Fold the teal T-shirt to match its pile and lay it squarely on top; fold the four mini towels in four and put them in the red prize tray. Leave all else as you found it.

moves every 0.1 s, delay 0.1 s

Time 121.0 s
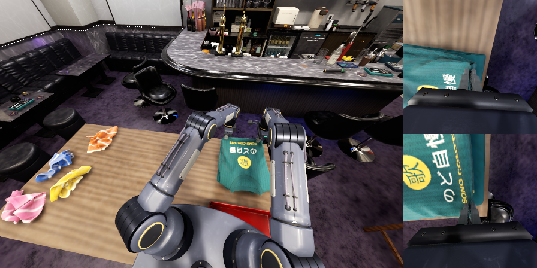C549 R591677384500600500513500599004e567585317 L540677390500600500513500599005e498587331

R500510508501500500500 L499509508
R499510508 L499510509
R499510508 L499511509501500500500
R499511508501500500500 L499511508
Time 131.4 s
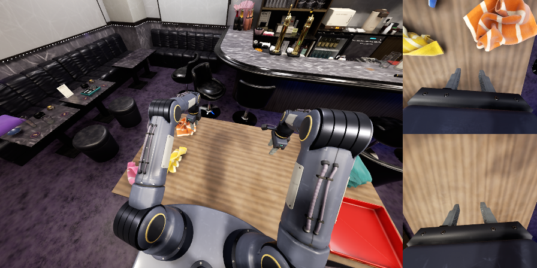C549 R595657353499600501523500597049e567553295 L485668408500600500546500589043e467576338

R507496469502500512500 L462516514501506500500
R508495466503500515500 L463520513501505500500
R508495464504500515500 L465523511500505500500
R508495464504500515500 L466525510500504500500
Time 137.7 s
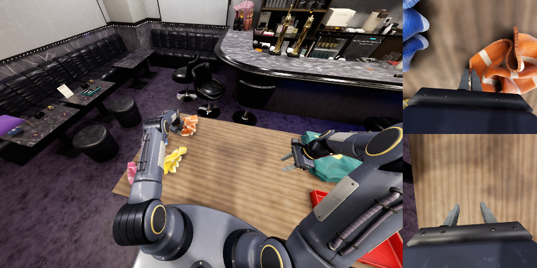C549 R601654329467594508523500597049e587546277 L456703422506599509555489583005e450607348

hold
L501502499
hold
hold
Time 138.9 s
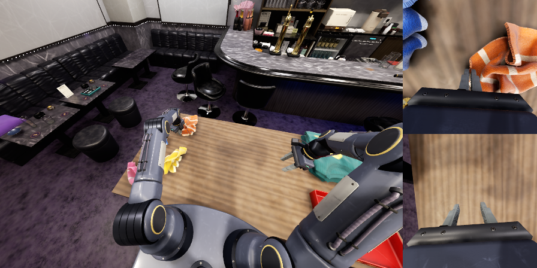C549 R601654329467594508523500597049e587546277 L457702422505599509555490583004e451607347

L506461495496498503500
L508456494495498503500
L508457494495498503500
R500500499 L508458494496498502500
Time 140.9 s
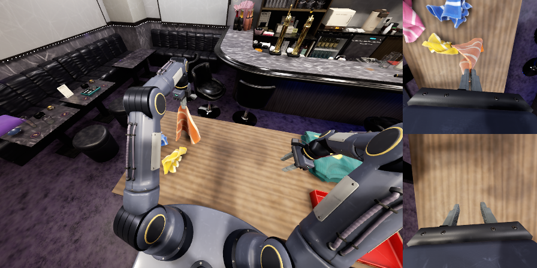C549 R601654329467594508523500597049e586546277 L475622403500600500538500592004e459558327

L518467478500496500500
L519469476500496500500
L520471476500496500500
L521473475500496500500
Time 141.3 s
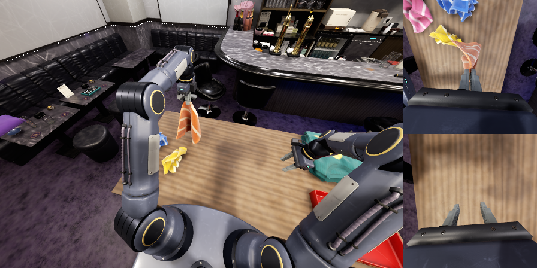C549 R601654329467594508523500597049e586546277 L482608395500600500533500594004e461551320

L522476473499496500500
L523479469499496500500
L524483467500496500500
L523487466500497500500
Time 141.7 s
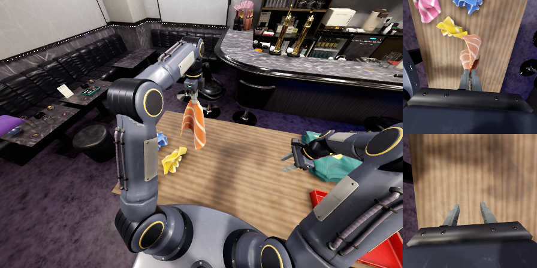C549 R601654329467594508523500597049e586546277 L492599384500600499528501596004e463545312

L523488465500498500500
L523491465500498500500
L522493466
L518496471
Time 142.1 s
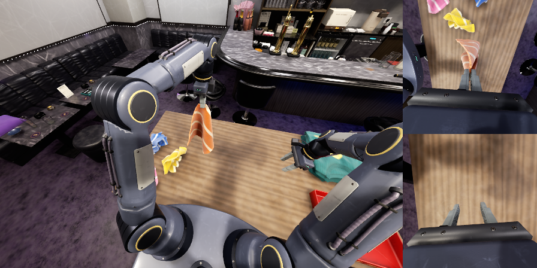C549 R601654329467594508523500597049e586546277 L502595370500600500525500597004e463539303

L513497479499499500500
L506499488
hold
hold
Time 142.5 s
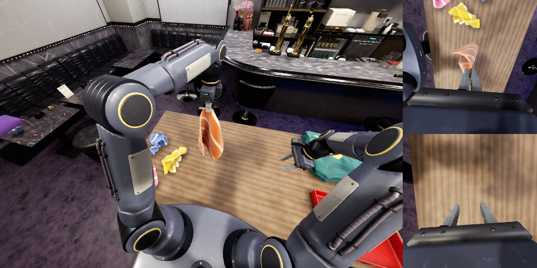C549 R601654329467594508523500597049e586546277 L506595363499600499525501597004e463537298

hold
hold
hold
hold
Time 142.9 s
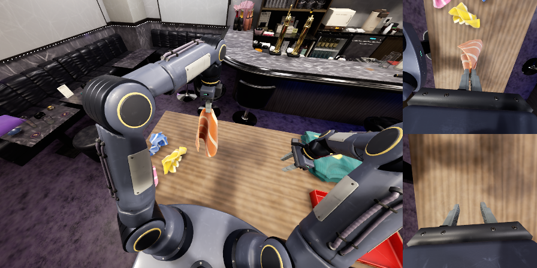C549 R601654329467594508523500597049e586546277 L506594363500600499525501597004e463537298

L499499499500499500500
hold
hold
hold
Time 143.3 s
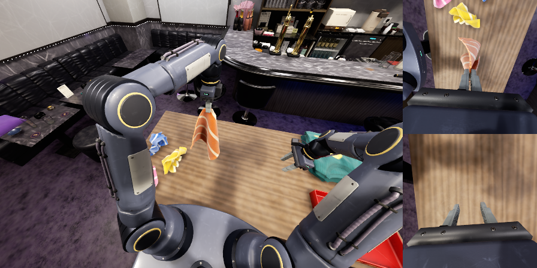C549 R601654329467594508523500597049e586546277 L506594363500600499524501597004e463537298

hold
hold
hold
hold
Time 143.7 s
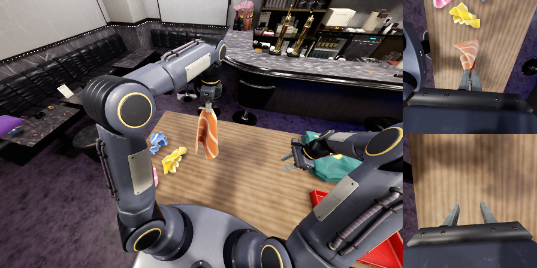C549 R601654329467594508523500597049e586546277 L506594363500600499524501597004e463537298

hold
hold
hold
hold
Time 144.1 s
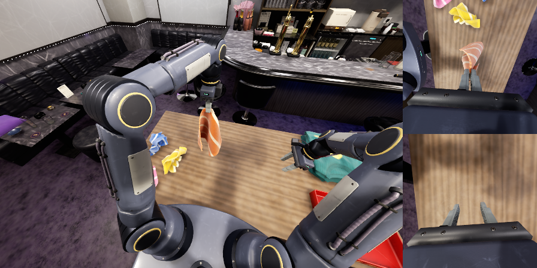C549 R601654329467594508523500597049e586546277 L506594363500600499524501597004e463537298

hold
hold
hold
hold
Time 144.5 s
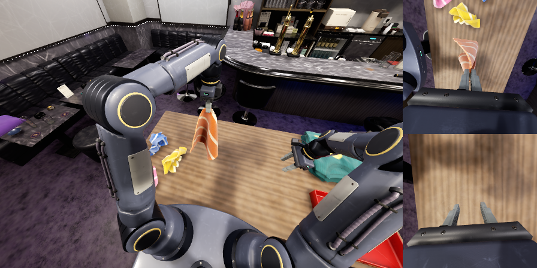C549 R601654329467594508523500597049e586546277 L506594363500600499524501597004e463537298

hold
hold
hold
hold
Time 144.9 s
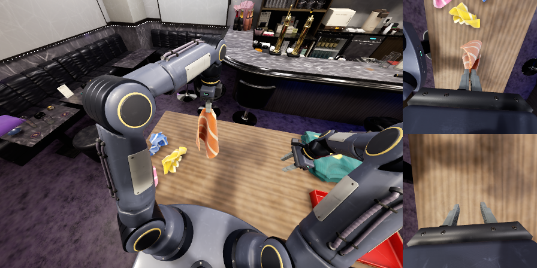C549 R601654329467594508523500597049e586546277 L506594363500600499524501597004e463537298

hold
hold
hold
hold
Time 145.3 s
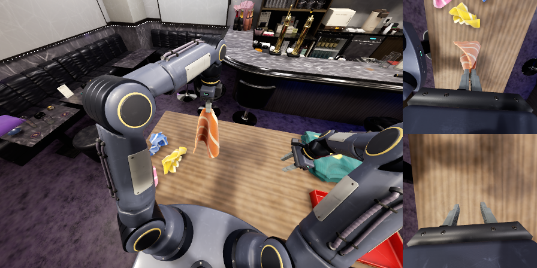C549 R601654329467594508523500597049e586546277 L506594363500600499524501597004e463537298

hold
hold
hold
hold
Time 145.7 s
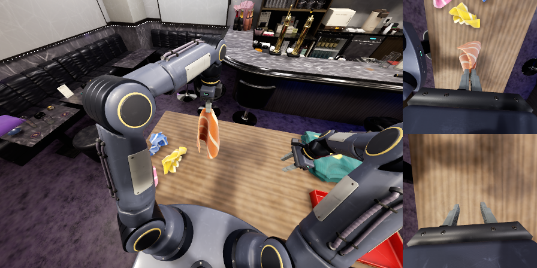C549 R601654329467594508523500597049e586546277 L506594363500600499524501597004e463537298

hold
hold
hold
hold
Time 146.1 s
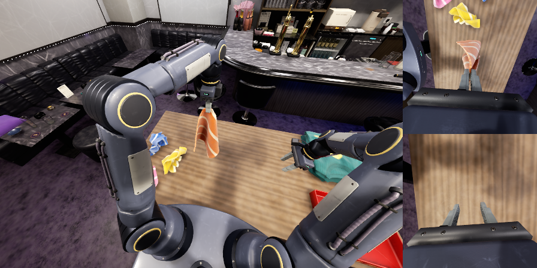C549 R601654329467594508523500597049e586546277 L506594363500600499524501597004e463537298

hold
hold
hold
hold
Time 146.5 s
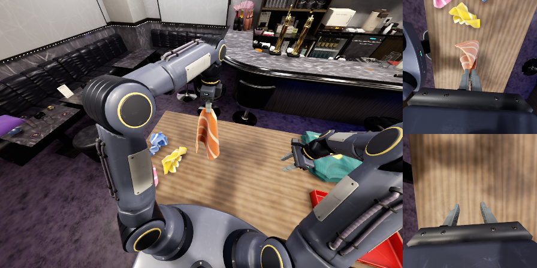C549 R601654329467594508523500597049e586546277 L506594363500600499524501597004e463537298

hold
hold
hold
hold
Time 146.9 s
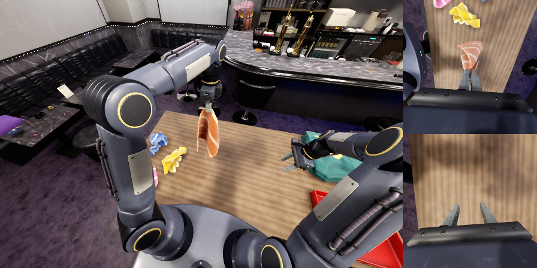C549 R601654329467594508523500597049e586546277 L506594363500600499524501597004e463537298

hold
hold
hold
hold
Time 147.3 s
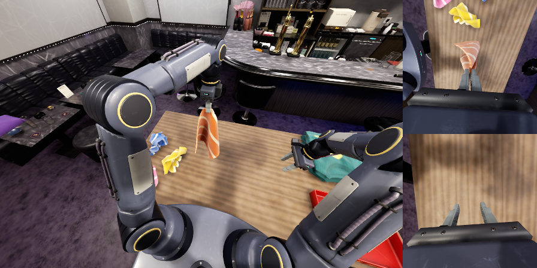C549 R601654329467594508523500597049e586546277 L506594363500600499524501597004e463537298

hold
R494499500501501503500 L499499499501497500500
R488499501502501506500 L499499499501494500500
R482500501503501509500 L500499499500490500500
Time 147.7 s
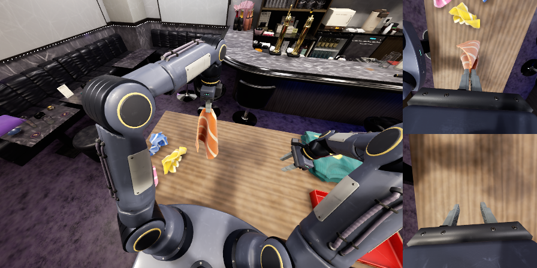C549 R600654329465593509524500597049e587546277 L506594363499600500522500598004e463537298

R478500501504501511500 L500499499500487499500
R475500502504502512500e505504500 L499499499500485499500
R474499502504502512500e505504501 L498499498500485500500
R474499502504502513500e507505502 L498499499500486500500
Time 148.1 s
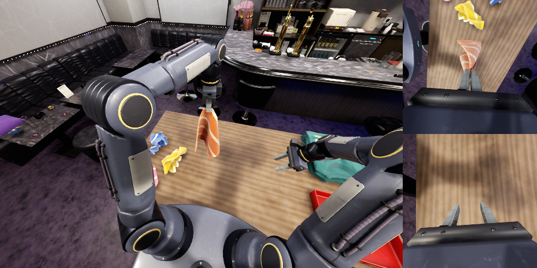C549 R591654330451586514526499596049e589547276 L506594363500600499504501600004e463536297

R475499502505502513500 L499499499500486500500
R475500502505502513500 L500500499500485500500
R475500502505501512500 L500499499500485500500
R475499502504501512500 L499499499501486500500
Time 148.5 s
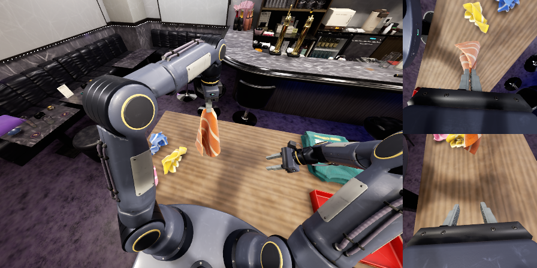C549 R581654332437575521529498596049e592549276 L506594363500600499483501599004e464536297

R475499502504502513500 L499499499501486500500
R475499501504502513500 L499499499500486500500
R476499501504502512500 L499499499500486500500
R476498502505502512500 L499499499500485500500
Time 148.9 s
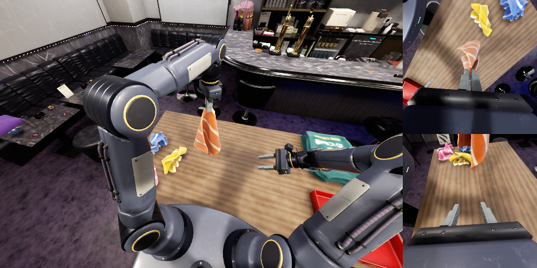C549 R571654333425561526531498595049e596552277 L507594363500600500465500594004e465536296

R476498502505502513500 L498499499500485500500
R475499502505501513500 L499499499500485500500
R475499501504501513500e508515510 L499500499500486500500
R476498501504502512500e507515510 L499500499500486500500
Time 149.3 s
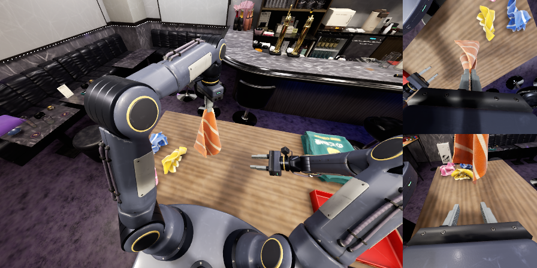C549 R560654334415543532534498594049e601559281 L506594363500600500444500583004e466536295

R477498502504502512500e509516510 L499499499501486500500
R477498502505502513500e511519510 L499499498501485500500
R477499501505502513500 L499499499500485500500
R476498501504502513500 L499499499500486500500
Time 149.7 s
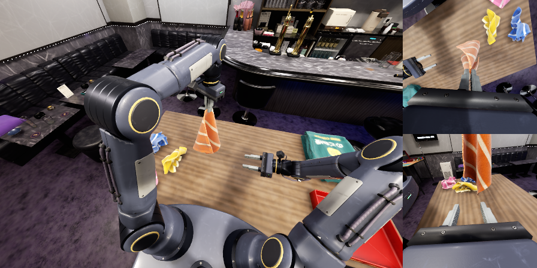C549 R552653335411527536537498593049e604564284 L506594363500600500430500572004e467536295

R476498501504502512500 L499499499500486500500
R477498501504502512500 L499500498500485500500e515499493
R479498501504501512500 L499500499500486500500e527500488
R482498501504501510500 L500499499500488500500e529502487
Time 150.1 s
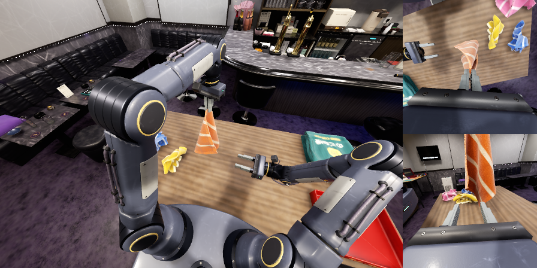C549 R543653335409509539540500592049e608573288 L506594363500600500417500556004e469536293

R487499500503501507500 L499499499500491500500e522503491
R492499500502501504500
L498499499
hold
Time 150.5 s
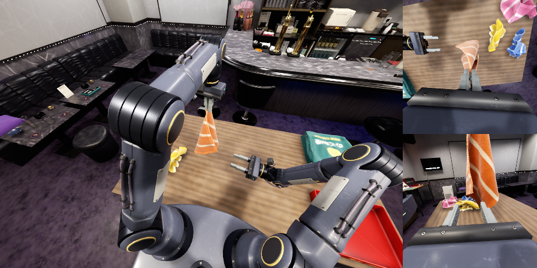C549 R538653336409499541541500591049e610580291 L506594363500600500412500547004e478536289

L499499499
hold
hold
R498499499
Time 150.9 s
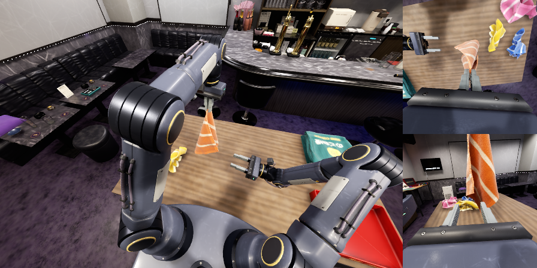C549 R538653336409499541541500591049e610580291 L506594363500600500412500548004e478536289

hold
hold
R499500499
hold
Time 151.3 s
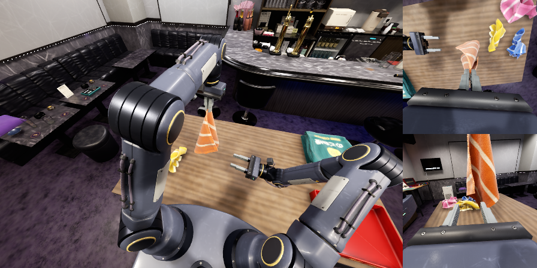C549 R538653336409499541541500591049e610580291 L506594363500600500412500548004e478536289

hold
hold
hold
hold
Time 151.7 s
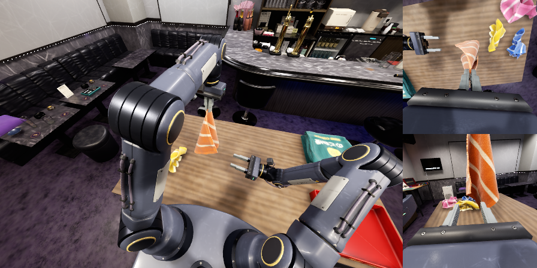C549 R538653336409499541541500591049e610580291 L506594363500600500412500548004e478536289

hold
hold
hold
hold
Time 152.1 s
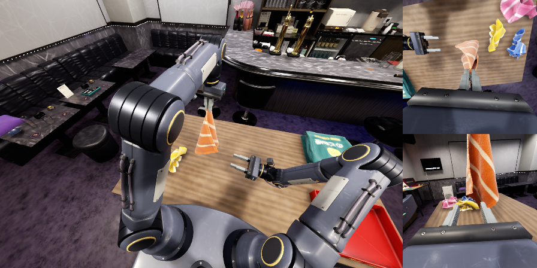C549 R538653336409499541541500591049e610580291 L506594363500600500412500548004e478536289

hold
hold
hold
hold
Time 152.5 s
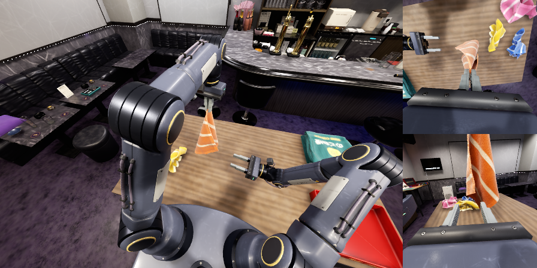C549 R538653336409499541541500591049e610580291 L506594363500600500412500548004e478536289

hold
hold
hold
hold
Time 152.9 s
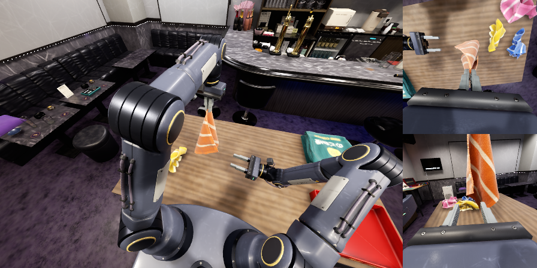C549 R538653336409499541541500591049e610580291 L506594363500600500412500548004e478536289

hold
hold
hold
R496497501
R492495504
